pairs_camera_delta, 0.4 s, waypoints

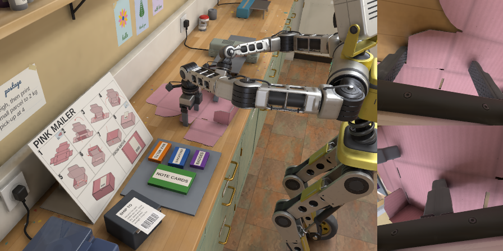R 119 -116 1563, -24 97 1, 21 5 98, 0. L 10 -40 1464, 3 76 64, 41 -60 69, 100. Base. Camera 862, 0 -80 -60

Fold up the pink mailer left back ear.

R: position x=+2 y=+7 z=+4 rotation rx=+0.3 ry=+0.2 rz=-0.7 | L: position x=+4 y=-31 z=-12 rotation rx=+8.6 ry=+2.6 rz=-3.2 grip=-1 | base forward=+0 left=+0 turn_left=+0.0
